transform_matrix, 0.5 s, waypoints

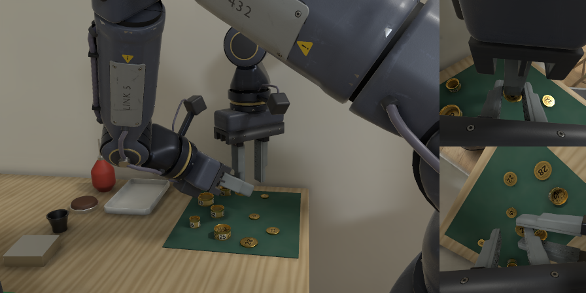R 485 131 76, 0 0 -100, 0 100 0, 31. L 484 151 65, 0 -84 -54, -100 0 0, 24. Camera -64 503 347, 83 -47 -31, -51 -86 -3
right matrix: -1.000 0.002 -0.001 0.485 0.002 1.000 0.004 0.131 0.001 0.004 -1.000 0.076; gripper: 0.031
left matrix: 0.001 -1.000 0.000 0.484 -0.545 -0.001 -0.839 0.151 0.839 0.001 -0.545 0.065; gripper: 0.024

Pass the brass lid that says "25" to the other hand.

right matrix: -1.000 0.000 -0.001 0.483 0.000 1.000 -0.001 0.148 0.001 -0.001 -1.000 0.066
left matrix: 0.001 -1.000 -0.001 0.485 -0.544 0.000 -0.839 0.151 0.839 0.001 -0.544 0.064; gripper: 0.022
